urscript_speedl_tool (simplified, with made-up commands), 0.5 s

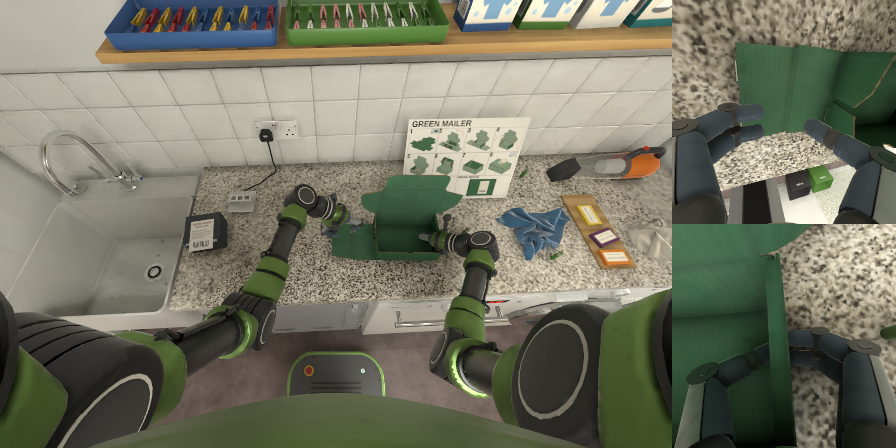R 349 881 470, 1 79 62, 100 -1 -2, 5, tips 0 -11 129, 12 11 130, -12 11 130. L 31 829 446, 28 96 1, 96 -28 0, 39, tips 0 29 129, 12 -27 131, -12 -27 130. Base. Head 0 60. Camera 895, 0 86 50, 100 0 0

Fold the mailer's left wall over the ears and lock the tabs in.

right: speedl(in_tool([0.000, -0.001, 0.000, 0.00, 0.00, 0.00]), a=5)
right: rq_move(255)
right: set_thumb([0.000, 0.000, 0.000])
right: set_index([0.000, 0.000, 0.000])
right: set_middle([0.000, 0.000, 0.000])
left: speedl(in_tool([0.000, -0.047, 0.092, 0.01, 0.00, 0.00]), a=5)
left: rq_move(177)
left: set_thumb([0.000, 0.000, 0.000])
left: set_index([0.000, 0.000, 0.000])
left: set_middle([0.000, 0.000, 0.000])
set_base([0.000, 0.000, 0.000])
set_head([0.00, 0.00])
